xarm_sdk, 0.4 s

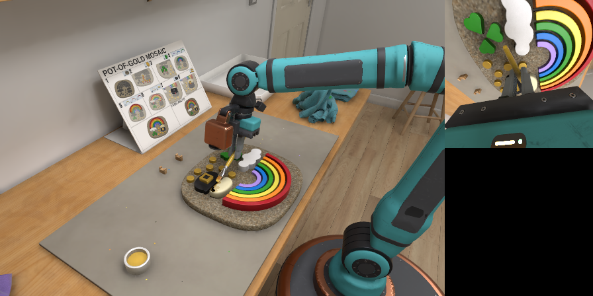R 427 242 98, -5 16 -99, -96 -27 0, 10. Camera -124 783 645, 61 -55 -57, -65 -76 2
arm.set_servo_cartesian([426.7, 242.3, 98.2, 179.8, 9.6, -74.6])
arm.set_gripper_position(78)

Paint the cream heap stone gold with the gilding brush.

arm.set_servo_cartesian([427.4, 236.9, 98.3, 179.8, 9.0, -74.4])
arm.set_gripper_position(49)
